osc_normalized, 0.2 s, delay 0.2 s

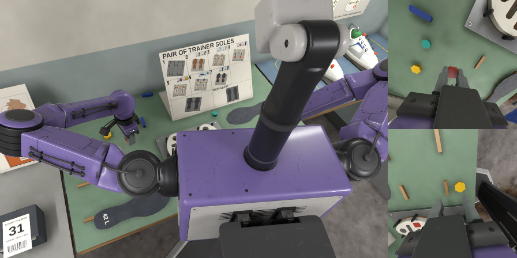R 315 -173 73, 1 1 -100, -93 -37 -2, 48. L 407 329 82, 0 1 -100, -86 -52 -1, 23. Base. Camera -231 190 968, 60 -10 -79, -10 -99 5

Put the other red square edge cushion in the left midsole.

[-0.002, -0.002, -0.044, 0.000, 0.000, 0.000, -0.02, -0.071, -0.285, 0.001, 0.003, 0.003, -0.085, 1.00, 0.000, 0.000, 0.000]
